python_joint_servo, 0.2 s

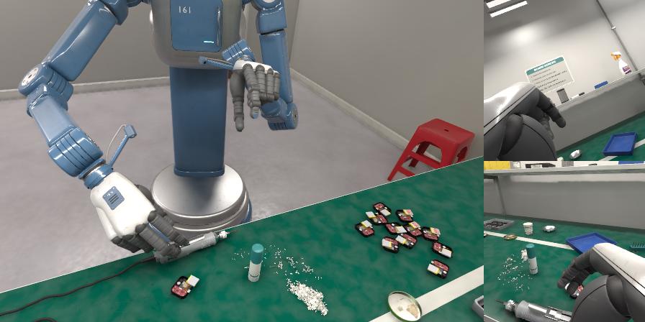R joints 50 28 -51 75 79 -47 11, 864 -38 82, -15 56 -81, 92 38 10, 61, tips 22 25 177, 34 106 178, 8 108 178, -14 57 94, -31 55 85. L joints 13 15 -29 138 -31 -73 47, 685 137 295, 74 -3 -67, -65 -25 -72, 48, tips 21 -19 177, 21 -115 178, 9 -62 105, -14 -57 94, -31 -55 84. Torso joints 368. Camera 1395 39 654, -82 11 -56, 8 99 7
right.servo_j([0.872, 0.489, -0.891, 1.307, 1.380, -0.822, 0.191])
right.gripper.move(0.061)
right.move_thumb(0.022, 0.025, 0.177)
right.move_index(0.034, 0.106, 0.178)
right.move_middle(0.008, 0.108, 0.178)
right.move_ring(-0.014, 0.057, 0.094)
right.move_little(-0.031, 0.055, 0.085)
left.servo_j([0.221, 0.258, -0.501, 2.416, -0.537, -1.281, 0.821])
left.gripper.move(0.048)
left.move_thumb(0.021, -0.019, 0.177)
left.move_index(0.021, -0.115, 0.178)
left.move_middle(0.009, -0.062, 0.105)
left.move_ring(-0.014, -0.057, 0.094)
left.move_little(-0.031, -0.055, 0.084)
torso.move(0.368)

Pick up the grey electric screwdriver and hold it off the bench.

right.servo_j([0.843, 0.476, -0.903, 1.284, 1.375, -0.782, 0.167])
right.gripper.move(0.054)
right.move_thumb(0.022, 0.029, 0.177)
right.move_index(0.034, 0.104, 0.178)
right.move_middle(0.009, 0.104, 0.178)
right.move_ring(-0.015, 0.057, 0.094)
right.move_little(-0.030, 0.055, 0.084)
left.servo_j([0.220, 0.258, -0.502, 2.416, -0.538, -1.280, 0.822])
left.move_middle(0.009, -0.061, 0.106)
left.move_ring(-0.015, -0.057, 0.094)
left.move_little(-0.029, -0.055, 0.084)
